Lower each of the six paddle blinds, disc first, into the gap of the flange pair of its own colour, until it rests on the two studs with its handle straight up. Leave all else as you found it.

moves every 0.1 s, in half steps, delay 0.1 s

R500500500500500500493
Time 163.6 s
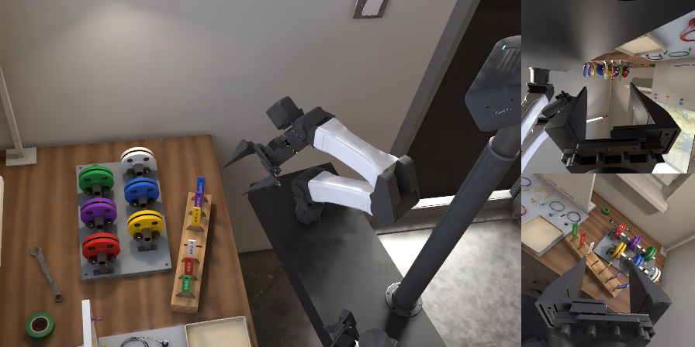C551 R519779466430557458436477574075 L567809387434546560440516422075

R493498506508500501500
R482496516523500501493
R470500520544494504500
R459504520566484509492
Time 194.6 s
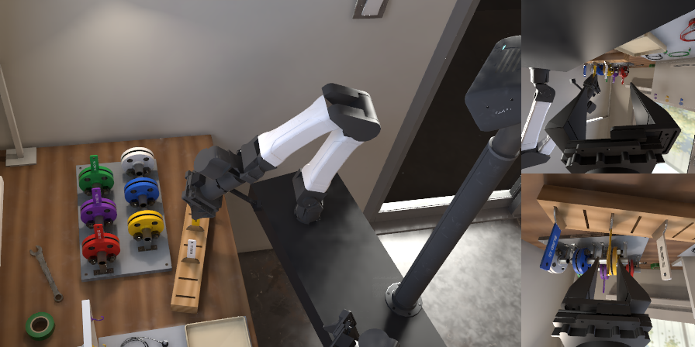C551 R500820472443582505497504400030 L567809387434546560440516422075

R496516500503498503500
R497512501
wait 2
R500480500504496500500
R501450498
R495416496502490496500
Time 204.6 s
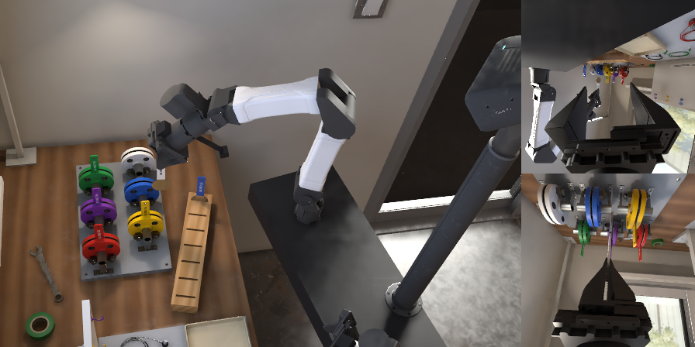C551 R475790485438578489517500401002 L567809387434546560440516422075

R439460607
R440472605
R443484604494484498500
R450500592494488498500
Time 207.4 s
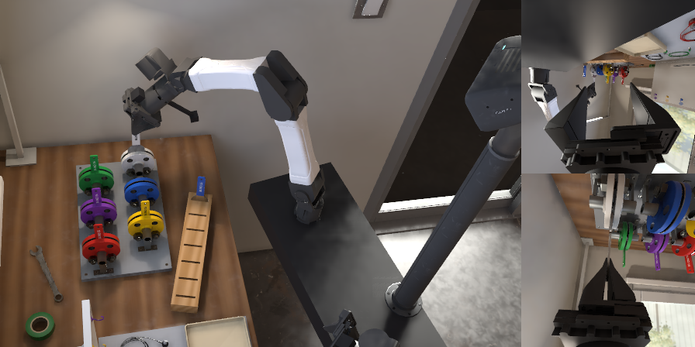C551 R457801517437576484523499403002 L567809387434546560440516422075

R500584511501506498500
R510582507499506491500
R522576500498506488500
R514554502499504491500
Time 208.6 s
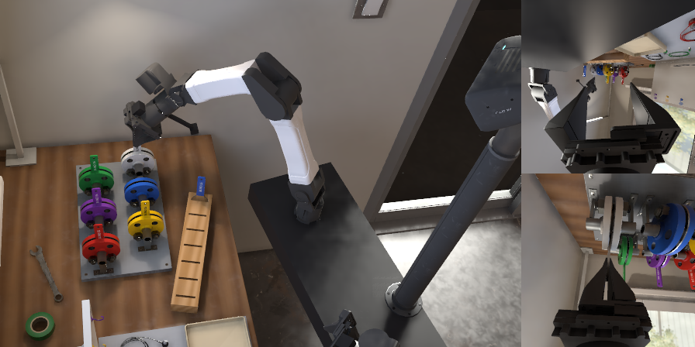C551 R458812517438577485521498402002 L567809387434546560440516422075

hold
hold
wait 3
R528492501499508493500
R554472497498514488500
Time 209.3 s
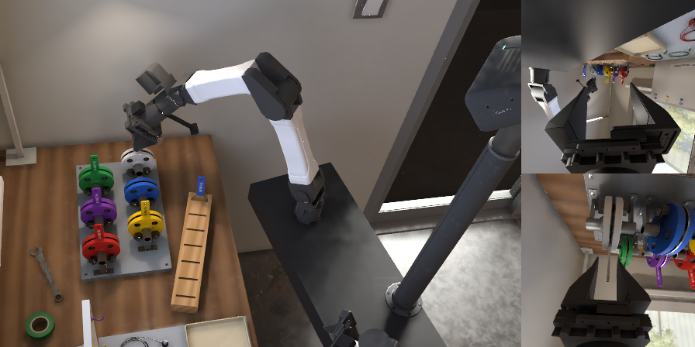C551 R458812517437577485522498402032 L567809387434546560440516422075

R581454484499520487500
R605438468501526487500
R608432461507532494500
R606444456509536499500
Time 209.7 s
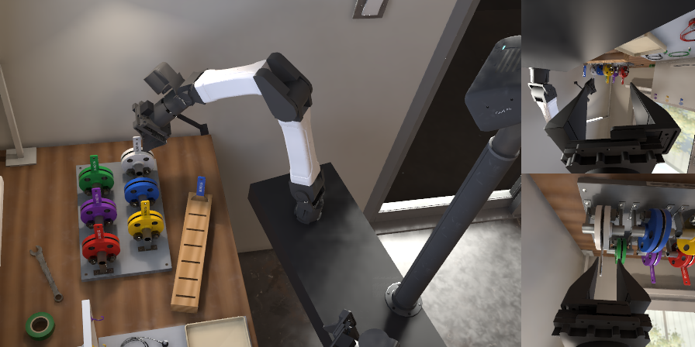C551 R466807513440579488516497401032 L567809387434546560440516422075

R613472448507538499500
R622496439507536494500
R630514436504532491500
R629520437505526489500
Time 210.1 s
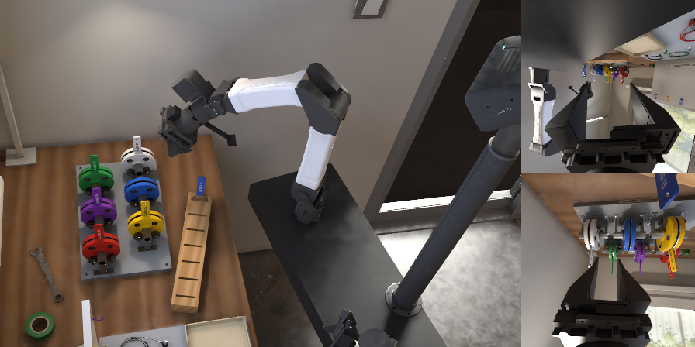C551 R484803504441580498503500400032 L567809387434546560440516422075

R600518449503520497500
R568516462505512504500
R543520475503508503500
R526522485503504503500
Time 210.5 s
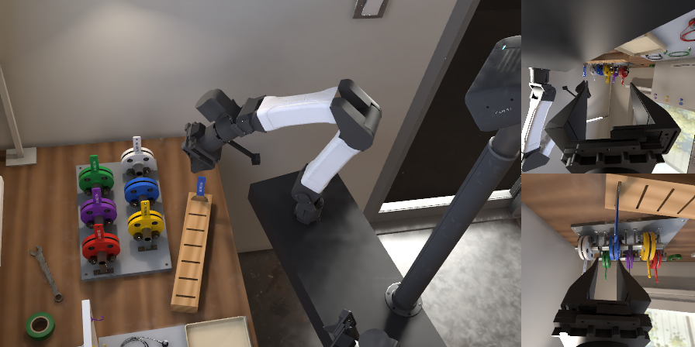C551 R498806495442581503496501400032 L567809387434546560440516422075

R509514493503502503500
hold
hold
hold
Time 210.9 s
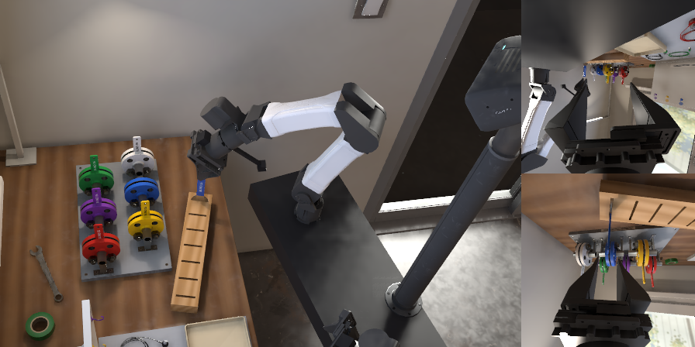C551 R501809494443582502496500400032 L567809387434546560440516422075

R488518508508500508500
R485542511509500508500
R487564510
R492576508507498503500
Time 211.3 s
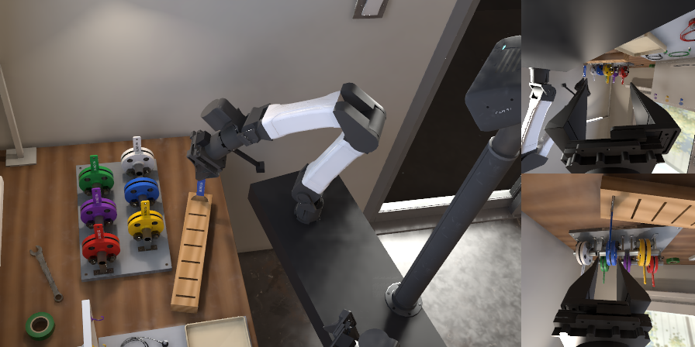C551 R500811494441581504496502400032 L567809387434546560440516422075

R498566506506498501500
R496546505506498502468
R493528506506498502500
R493516506
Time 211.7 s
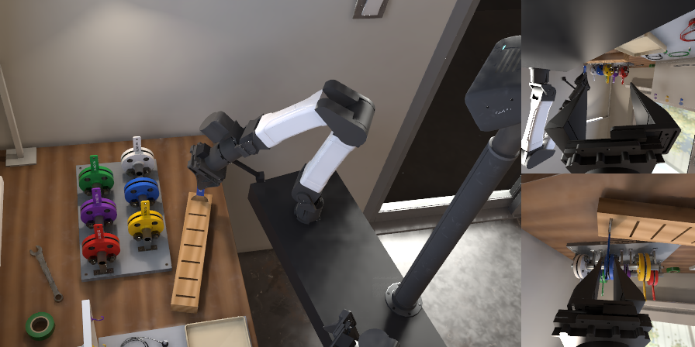C551 R502821494444583503496501400010 L567809387434546560440516422075

R498514506
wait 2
R501482503504498500500
R503450499503496497500
R498412490500488496500
R483378484497482497500
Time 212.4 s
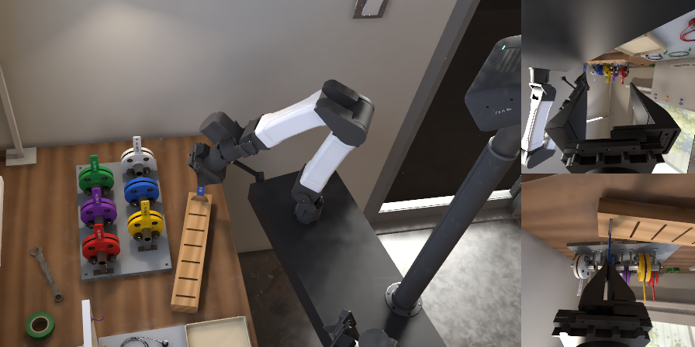C551 R502820494444583503496501400002 L567809387434546560440516422075

R455370479494472498500
R430384475493466495500
R411404469492460492500
R397426467491458490500
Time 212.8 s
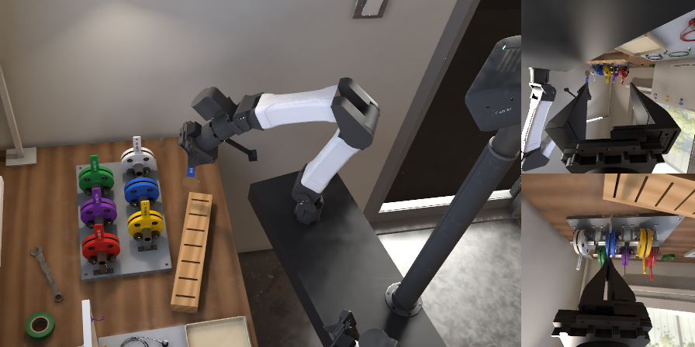C551 R493799494441581498505502400002 L567809387434546560440516422075

R393442470492462488500
R394448472493468491500
R401456477494474493500
R413466480495482496500
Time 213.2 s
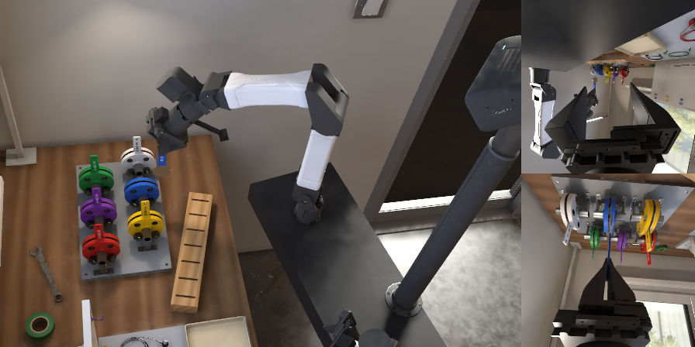C551 R474789492444582489520500402002 L567809387434546560440516422075

R424478489499492502500
R436488497501500507500
R455494498
R468494499502504505500
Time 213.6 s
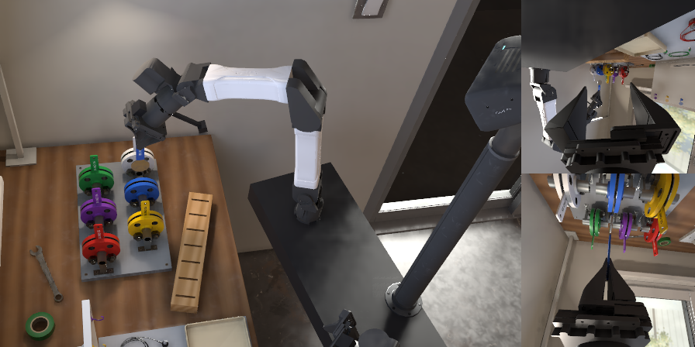C551 R463786492443581486524500403002 L567809387434546560440516422075

hold
hold
R482494501502504512500
R487506501501504513500
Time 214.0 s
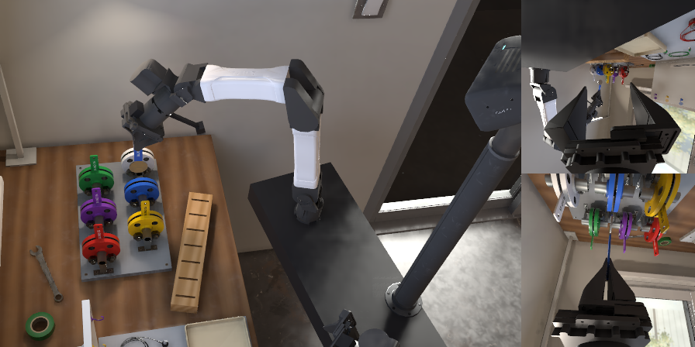C551 R462786491443581487523500403002 L567809387434546560440516422075

R488534502501504509500
R496560500498504504500
R496560500499502502500
R489550500500502504500
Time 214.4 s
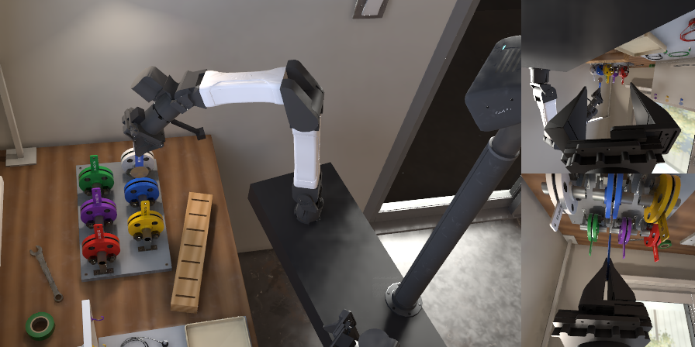C551 R463792491444582486523499403002 L567809387434546560440516422075

R487542501500502504500
R488540502501502503500
R491536501
R494530499500502500500
